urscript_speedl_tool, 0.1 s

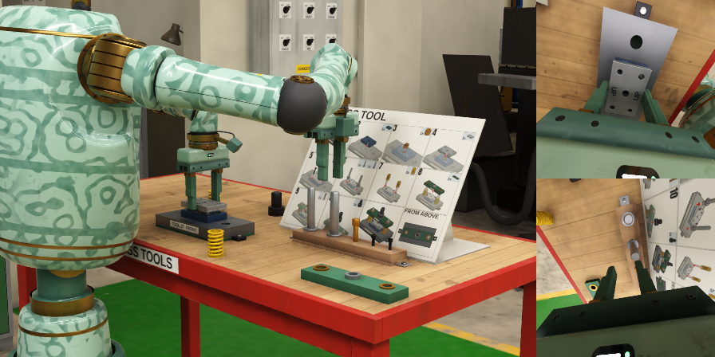R 123 282 1619, -1 100 -1, 72 1 69, 34. L -140 375 1783, 0 100 0, -73 0 -69, 56. Base. Camera 439, 0 18 98, 100 0 0

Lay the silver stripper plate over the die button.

speedl(in_tool([0.000, 0.000, 0.000, 0.00, 0.00, 0.00]), a=5) # right
rq_move(177) # right
speedl(in_tool([0.003, -0.002, 0.018, 0.00, 0.00, 0.00]), a=5) # left
rq_move(149) # left
set_base([0.000, 0.000, 0.00])
